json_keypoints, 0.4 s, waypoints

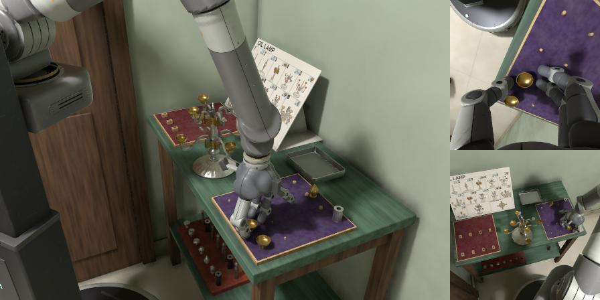R 206 -489 41, -1 0 -100, 97 -23 -1, 46, tips 0 -36 176, 30 33 178, 0 33 178, -30 124 157. Base. Camera -516 -772 712, 77 38 -51, 44 -90 -1
{"arm": {"points": [207.0, -489.5, 161.2, 174.3, -481.9, 41.4, 238.5, -496.8, 41.0], "thumb": [0.0, -35.7, 176.3], "index": [30.3, 33.3, 178.1], "middle": [0.0, 33.5, 178.1], "ring": [-30.3, 124.4, 157.3]}, "base": [0.0, 0.0, 0.000]}

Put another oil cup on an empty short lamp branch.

{"arm": {"points": [207.1, -489.4, 161.3, 181.3, -483.5, 41.5, 231.7, -495.2, 41.2], "thumb": [0.0, -27.4, 176.3], "index": [30.3, 26.1, 178.1], "middle": [0.0, 26.3, 178.1], "ring": [-30.3, 124.3, 157.4]}, "base": [0.2, 0.0, 0.000]}
